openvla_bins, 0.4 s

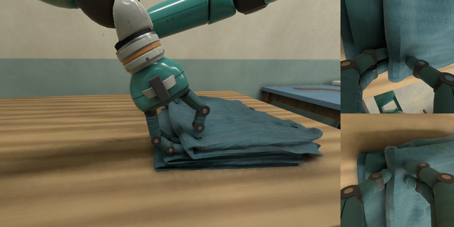R 2 -44 422, 46 78 43, 87 -50 -4, 17, tips 0 -17 146, 12 17 147, -12 17 147. L 32 48 227, 44 79 43, 88 -47 -3, 23, tips 0 21 145, 12 -19 146, -12 -19 146. Base. Head -30 24. Camera 197, 0 -91 -41

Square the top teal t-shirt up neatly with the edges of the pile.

131 129 129 128 130 124 0 128 133 128 128 123 128 128 124 128 131 129 128 129 130 123 25 128 125 128 128 131 128 128 132 128 128 128 128 128 128
